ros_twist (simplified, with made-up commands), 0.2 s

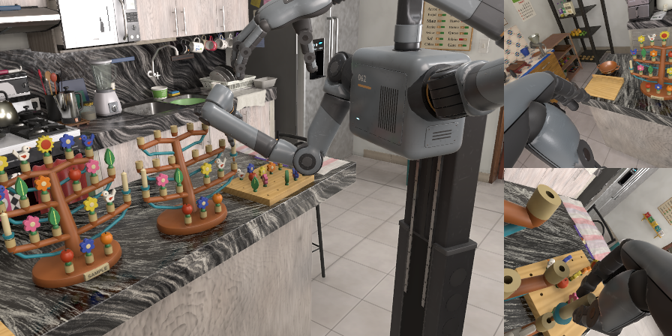R 337 -549 261, -15 -3 -99, -53 -84 11, 2, tips 17 32 124, 25 59 126, 6 44 67, -13 41 59. L 531 278 641, -2 -34 -94, -96 26 -7, 96, tips 17 13 122, 29 -106 123, 6 -107 125, -18 -107 121. Base. Camera 836 969 743, -33 -88 -35, -93 36 -3

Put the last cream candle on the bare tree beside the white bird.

right_twist: {linear: {x: 0.005, y: 0.000, z: -0.006}, angular: {x: 0.00, y: 0.00, z: 0.00}}
right_gripper: {position: 0.000}
right_thumb: {thumb_x: 0.000, thumb_y: 0.000, thumb_z: 0.000}
right_index: {index_x: 0.000, index_y: 0.000, index_z: 0.000}
right_middle: {middle_x: 0.000, middle_y: 0.000, middle_z: 0.000}
right_ring: {ring_x: 0.000, ring_y: 0.000, ring_z: 0.000}
left_twist: {linear: {x: 0.000, y: 0.000, z: 0.000}, angular: {x: 0.00, y: 0.00, z: 0.00}}
left_gripper: {position: 0.096}
left_thumb: {thumb_x: 0.000, thumb_y: 0.000, thumb_z: 0.000}
left_index: {index_x: 0.000, index_y: 0.000, index_z: 0.000}
left_middle: {middle_x: 0.000, middle_y: 0.000, middle_z: 0.000}
left_ring: {ring_x: 0.000, ring_y: 0.000, ring_z: 0.000}
cmd_vel: {linear: {x: 0.000, y: 0.000}, angular: {z: 0.00}}
